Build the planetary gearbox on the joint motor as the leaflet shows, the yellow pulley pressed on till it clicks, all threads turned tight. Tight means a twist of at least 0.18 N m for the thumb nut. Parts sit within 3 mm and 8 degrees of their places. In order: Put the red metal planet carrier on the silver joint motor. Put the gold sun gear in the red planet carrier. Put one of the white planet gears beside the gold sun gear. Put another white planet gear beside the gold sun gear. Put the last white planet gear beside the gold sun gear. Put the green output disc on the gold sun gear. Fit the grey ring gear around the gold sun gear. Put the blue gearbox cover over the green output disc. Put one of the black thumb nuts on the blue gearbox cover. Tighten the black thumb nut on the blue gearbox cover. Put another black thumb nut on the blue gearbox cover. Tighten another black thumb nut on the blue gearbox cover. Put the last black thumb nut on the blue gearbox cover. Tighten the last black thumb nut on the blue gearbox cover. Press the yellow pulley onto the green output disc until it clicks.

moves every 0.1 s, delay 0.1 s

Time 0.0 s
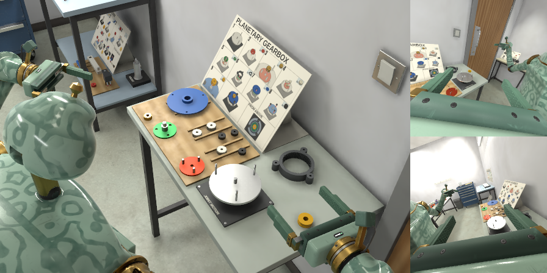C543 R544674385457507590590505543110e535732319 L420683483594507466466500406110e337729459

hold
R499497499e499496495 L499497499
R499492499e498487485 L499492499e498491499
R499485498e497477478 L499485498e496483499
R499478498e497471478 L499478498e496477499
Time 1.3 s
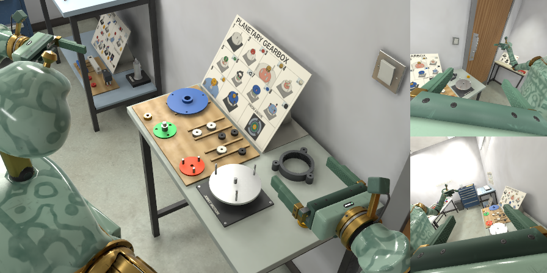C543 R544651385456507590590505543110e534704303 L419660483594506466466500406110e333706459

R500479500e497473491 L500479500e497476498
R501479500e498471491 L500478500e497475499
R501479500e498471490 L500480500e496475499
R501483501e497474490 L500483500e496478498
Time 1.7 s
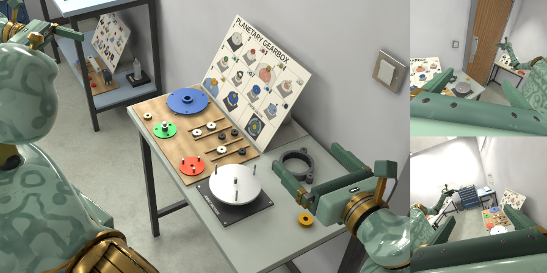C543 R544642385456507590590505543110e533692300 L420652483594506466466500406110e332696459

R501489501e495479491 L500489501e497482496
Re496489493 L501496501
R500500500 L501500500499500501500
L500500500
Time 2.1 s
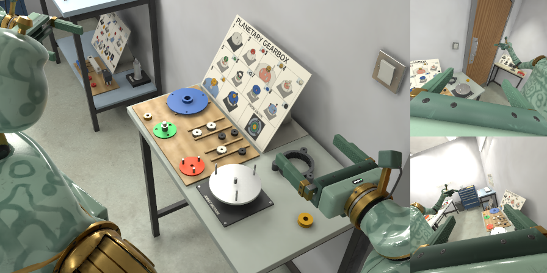C543 R544639385456507590590505543110e531683296 L420648483594506466466500406110e331688457

hold
hold
hold
L500498500500499499500
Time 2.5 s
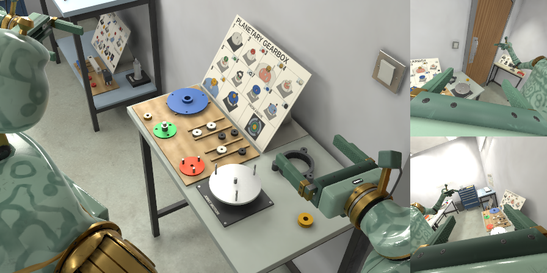C543 R544639385456507590590505543110e531683296 L420648483594507466466499406110e331688458

L502497500500499497500
L503495500500499496500e499500499
L504492501499498494500e497499498
L505489502499497492500e498500498
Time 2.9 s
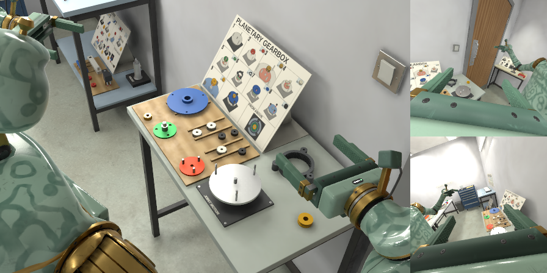C543 R544639385456507590590505543110e531683296 L421647483595503467467501405110e331689457

L507486503498496490500e499502498
L507484504497495488500e499503497
L507483506496494486500e499504496
L506481509494493485500e499504495
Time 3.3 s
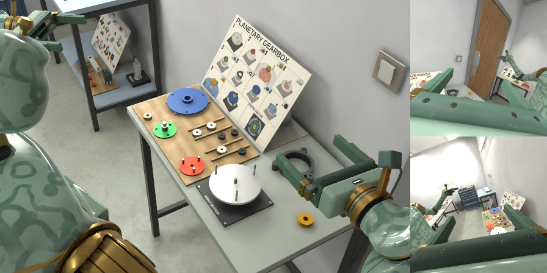C543 R544639385456507590590505543110e532683296 L424641485596487474474502404110e330689456

L504480512492491485500e499504495
L503481516490489485500e498504494
L501484520488488485500e498505494
L499487525486486485500e498505493
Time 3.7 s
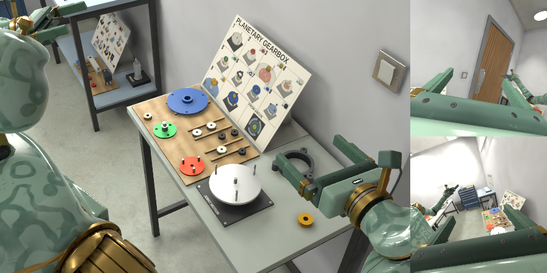C543 R544639385456507590590505543110e531683296 L426632492592462492488493401110e329691454

L497492529483484486500e498505493
L496499533481483488500e497505492
L494509537478481491500e497505492
L493519539476480494500e497505492
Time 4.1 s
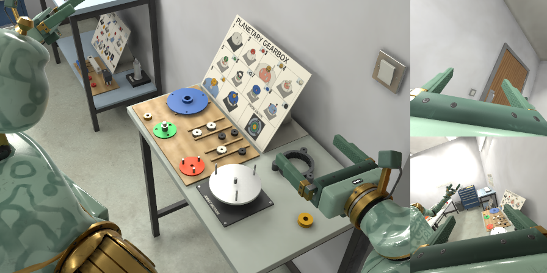C543 R544639385456507590590505543110e531683296 L425631504584449520506471404110e328692452

L492530538474480498500e497505492
L491542535473481502500e497504491
L490553530472481505500e496504491
L489562523471482509500e496504491
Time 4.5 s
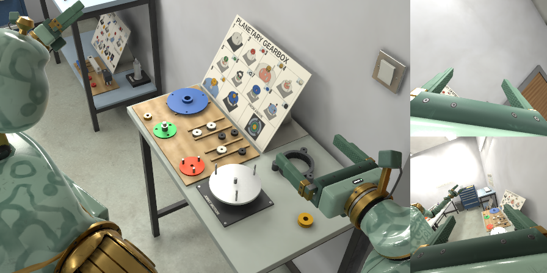C543 R544639385456507590590505543110e531683296 L421645519572463559529439427110e327694449

L489569514471483513500e496503492
L488575504470486516500e496502492
L486577494471488519500e496502493
L484576485473491522500e496501493
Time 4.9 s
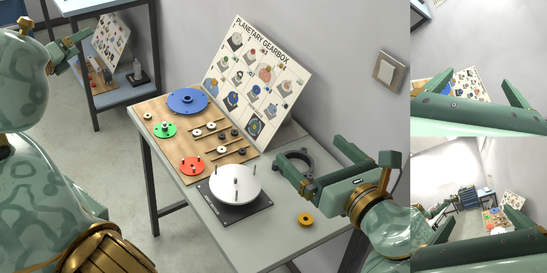C543 R544639385456507590590505543110e531683296 L416674524558506581555424466110e326696445

L482573477474493524500e496501494
L480567469475496524500e497500494
L479560464477499524500e497500494
L477554461479502525500e497500495
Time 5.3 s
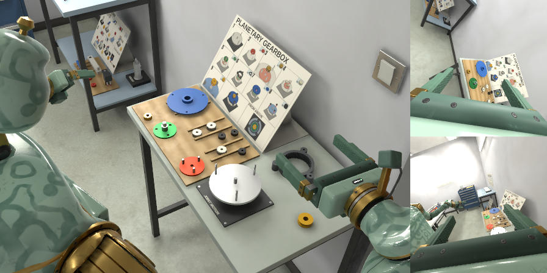C543 R544639385456507590590505543110e532683296 L409704513542552575580439497110e324697441

L477545461482503524500e497500496
L477538462483505523500e498500497
L477529465485506521500e498499497
L478524468487507519500e498499497
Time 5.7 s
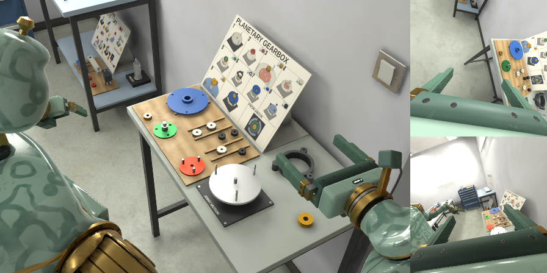C543 R544639385456507590590505543110e532683296 L400723497524580555595469504110e323697438

L480519472489507516500e499500497
L483514476491506514500e499500498
L486510480493506512500e499499500
L489507485495505509500e499499500
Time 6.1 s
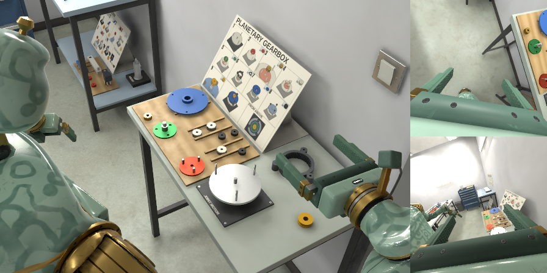C543 R544639385456507590590505543110e531683296 L392731484508591540600493497110e322697436

L491505489496504507500e499500500
L494502494497502505500
L497501497
hold
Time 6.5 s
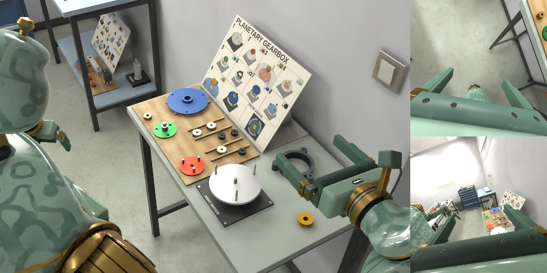C543 R544639385456507590590505543110e532683296 L389732481502593536600500493110e321697436

hold
hold
B501501497
B502502490
B504504478
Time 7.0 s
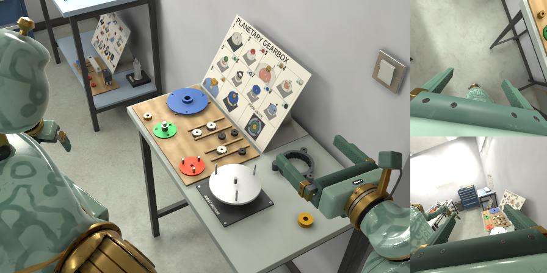C543 R544639385457507590590505543110e531683296 L390732481503593536600500492110e322697437

B507506467
L500499500500501500500 B510509456
B512511446
B514512437
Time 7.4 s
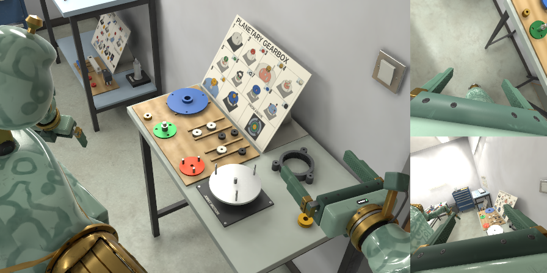C543 R546639375467507594594505533110e525683290 L403732488507593535598500481110e329697448

B516513429
L500500500 B517514424
B518515420
B518515419
